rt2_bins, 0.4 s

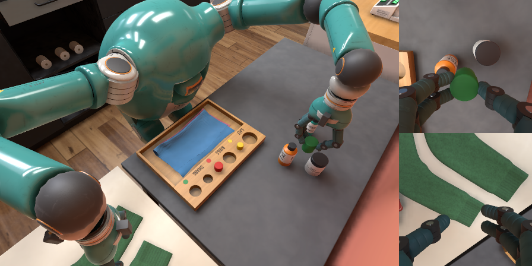R 423 -484 141, 0 -1 -100, -78 62 -1, 38, tips 0 -28 145, 12 27 146, -12 27 146. L 582 22 139, 0 0 -100, 100 -2 0, 25, tips 0 22 145, 12 -21 147, -12 -20 146. Base. Camera 613 -461 654, -41 46 -79, 74 68 1

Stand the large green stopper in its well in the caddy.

0 128 128 128 128 128 128 177 128 128 128 128 128 128 128 128 128 90 66 128 127 126 128 233 128 128 128 128 128 128 128 128 128 128 128 128
